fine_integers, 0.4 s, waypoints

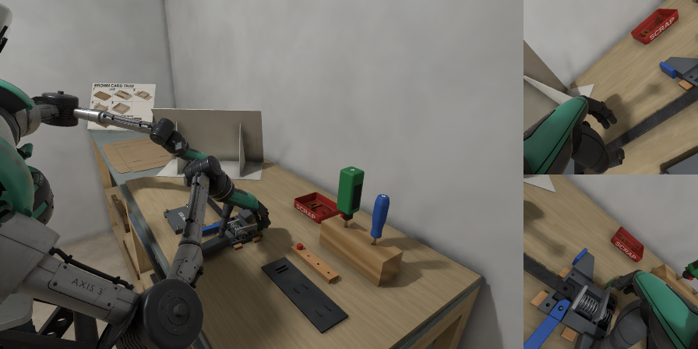R 517 -16 50, 0 1 -100, 100 1 0, 96, tips 15 -14 122, 21 103 125, 4 106 125, -13 106 122, -28 103 103. L 515 247 72, 1 0 -100, -100 1 -1, 40, tips 15 -19 124, 24 -74 126, 6 -74 126, -10 -40 66, -21 -39 60. Base. Camera 190 -629 508, 49 77 -40, 84 -53 0
51735,-1580,5005,-22014,-22335,-95,9600,1526,-1422,12218,2119,10342,12499,409,10579,12529,-1252,10561,12165,-2825,10349,10265,51500,24737,7155,-22092,22239,-129,4028,1459,-1903,12436,2408,-7420,12559,599,-7442,12561,-977,-4036,6599,-2132,-3877,5952,0,0,0

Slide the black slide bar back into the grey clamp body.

51908,-1874,5600,-22065,-22293,-159,9105,1491,-284,12460,2071,9948,12564,410,9997,12524,-1246,10071,12160,-2792,10092,10437,51527,24751,6764,-22093,22238,-129,3989,1468,-1897,12438,2406,-7426,12556,596,-7448,12557,-988,-4013,6579,-2111,-3886,5912,-11,12,2
